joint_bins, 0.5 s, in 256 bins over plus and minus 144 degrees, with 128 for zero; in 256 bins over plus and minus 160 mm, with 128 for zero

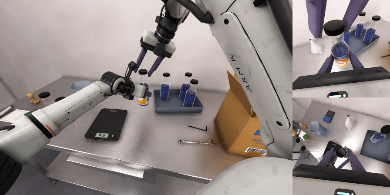R joints 142 -17 132 89 69 70 -30, 575 -316 281, 45 21 -87, -34 -86 -39, 60. L joints 84 -18 -83 49 -107 41 8, 576 -320 159, 39 -70 -60, -87 -49 0, 58. Torso joints 384. Camera 144 -49 489, 68 -45 -58, -55 -83 0

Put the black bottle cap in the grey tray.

125 129 127 117 118 134 188 119 128 128 128 128 128 128 128 95 128
